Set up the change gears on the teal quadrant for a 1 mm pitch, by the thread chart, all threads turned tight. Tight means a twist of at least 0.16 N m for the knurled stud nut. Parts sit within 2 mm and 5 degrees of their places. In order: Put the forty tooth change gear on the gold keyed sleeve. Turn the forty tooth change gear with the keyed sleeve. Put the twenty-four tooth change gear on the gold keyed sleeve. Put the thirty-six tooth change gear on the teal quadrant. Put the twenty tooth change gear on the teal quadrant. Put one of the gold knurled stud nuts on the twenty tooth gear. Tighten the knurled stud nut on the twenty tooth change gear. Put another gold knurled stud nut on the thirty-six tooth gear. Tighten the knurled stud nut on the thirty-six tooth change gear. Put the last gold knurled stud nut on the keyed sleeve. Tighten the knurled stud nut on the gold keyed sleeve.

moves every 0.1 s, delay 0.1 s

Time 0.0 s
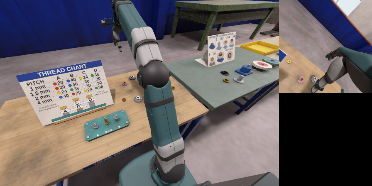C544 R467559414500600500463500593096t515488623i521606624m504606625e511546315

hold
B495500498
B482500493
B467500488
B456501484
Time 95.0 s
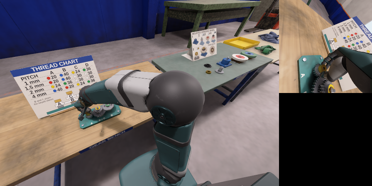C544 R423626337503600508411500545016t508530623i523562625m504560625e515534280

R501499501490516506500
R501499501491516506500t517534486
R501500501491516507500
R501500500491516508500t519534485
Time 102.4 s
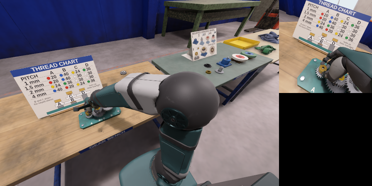C544 R424626337466592482455500589014t506533622i524562626m503562626e519533278

Rt513517495i497486495m501493497
R498499499t500501500i502498500m499500500
Rt500498500i503501500m499503500
Rt501496500i502503500m499505500
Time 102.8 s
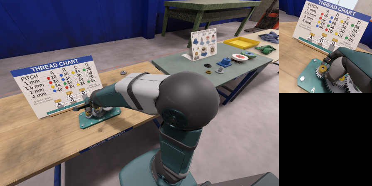C544 R424625337465592482455500589017t503531622i524564626m503563626e519533278

Rt505490501i501510499m500510500
Rt509486501i499512499m501512499
Rt509490501i497508499m501507499
Rt506496501i497502500
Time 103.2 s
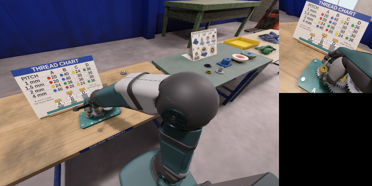C544 R424625337465592482455500589041t512518623i524575625m503575625e519533278

Rt503501501m501500500
Ri499499500
hold
R500498500500499499500
R499496500501497497500
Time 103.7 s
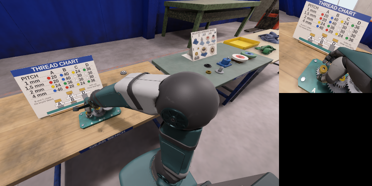C544 R424625337465592482455500589040t515519624i522574625m504575625e519533278

R499493500503493495500
R499489500505490493500
R499487499506488491500
R498486499506486491500
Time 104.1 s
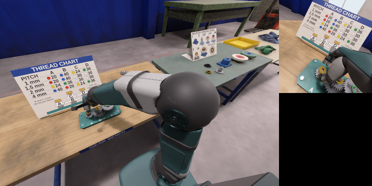C544 R424622337474595484447500585040t515519624i522574625m504575625e520533278

R499486500507486491500
R501487501508486491500
R503487503508486492500
R506488505507488493500
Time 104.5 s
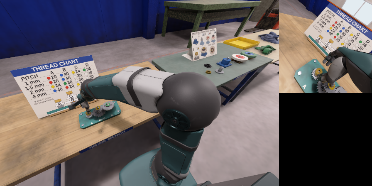C544 R424617337490599490430500571040t515519624i522574625m504575625e520533277

R512490509506492495500
R520493515504497496500
R529496522503503498500
R537499529501509499500
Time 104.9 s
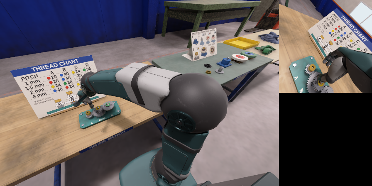C544 R431612343500600499422500563040t515519624i522574625m504575625e523532276

R543500533500512500500
R545500535500514500500
R546500537500514500500
R547500537500514499500
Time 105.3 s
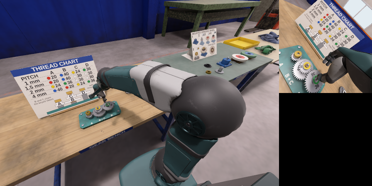C544 R449612356499600500435500576040t515519624i522574625m504575625e526532274

R548500537500514499500
R548500537500514500500
R548500537501514500500
R548500537501513499500
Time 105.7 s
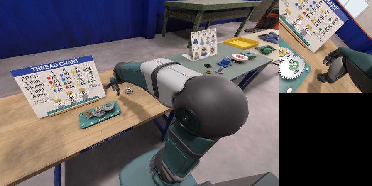C544 R468612371499600499452500588040t515519624i522574625m504575625e526532275

R549500537500513499500
R548500537500513500500
R548500537501513500500
R549500536501512500500
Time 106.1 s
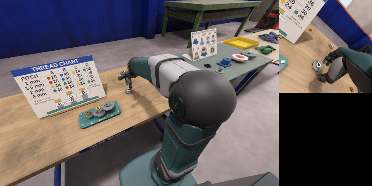C544 R487612387500600499470500595040t515519624i522574625m504575625e526533281

R549500536500512499500
R548500536500511500500
R549501536501511500500
R549500535501510500500
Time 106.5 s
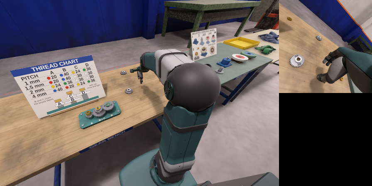C544 R507612402500600499487501599040t515519624i522574625m504575625e526535291

R548500535501510500500
R548500535501509500500
R548501535500509499500
R547502535500508500500
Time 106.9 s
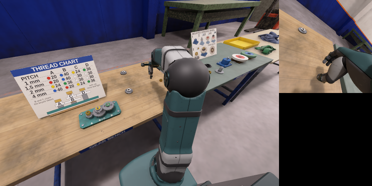C544 R524612415500600500500500600040t515519624i522574625m504575625e528537300

R545509534501508500500
R542520530501507500500
R532531523501505500500
R520538515501503500500
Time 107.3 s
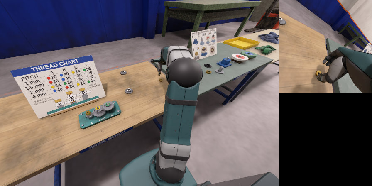C544 R544618430500600499513501599040t515519624i522574625m504575625e534546317

R510535507
R505526502
R502514500
R501506500
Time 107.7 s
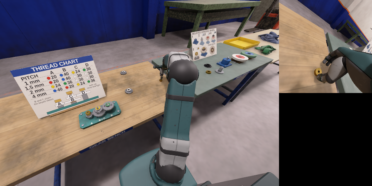C544 R548631433500600499514501599040t515519624i522574625m504575625e536549322

hold
hold
hold
hold
R500505498500500500500t500504500i500496500m500496500
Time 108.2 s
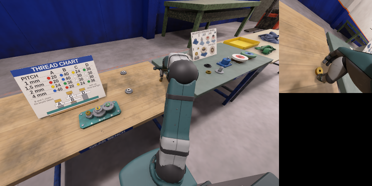C544 R548632433500600500514500599040t515519624i522574625m504575625e536549322

R500510497
R500511498t500502500i500499500m500500501
R500510499t501508499i499495499m500499500
R500506500t500503500i500498500
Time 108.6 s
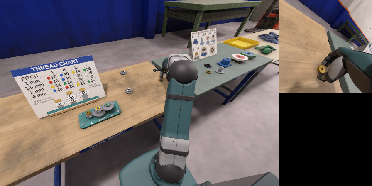C544 R548636432500600500514500599032t515524624i521570625m504572625e536550322

R500502500t500507498i500495499m500497499
Rt500497500i500502500m500499500
Rt500502501i500497501m500496501
Rt500497501i500502501
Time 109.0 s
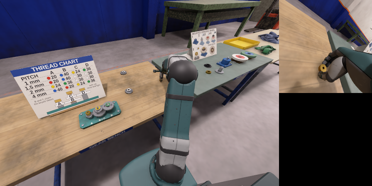C544 R548637432500600500514500599028t515526624i521568625m504570625e536550323

Rt500498500i500502500m500495500
Rm500494500
Rm500494500
Rt500499500m500494500
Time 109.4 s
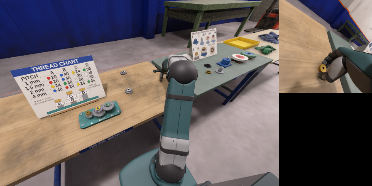C544 R548637432500600500514500599027t515524624i521570625m504564626e536550323

Rm500494499
Rm500494499
Rt500504500i500498500m500499499
Rt500510498i500495499m500499499
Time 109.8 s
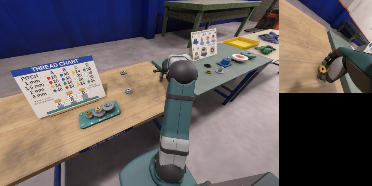C544 R548637432500600500514500599026t515523624i521570625m504558626e536550323

hold
Rt500508498i500496499m500496498
Ri500497500m500494498
Rt500507499m500493498
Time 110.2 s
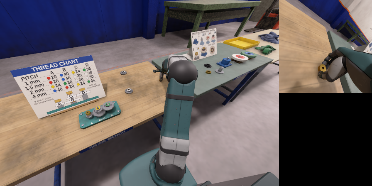C544 R548637432500600500514500599020t516528624i521566625m504560625e536550323

Rt500509498i500496499
R500498500t500511497i500495498m501493497
R500491500
R500480500t500513497i499494499m501492497
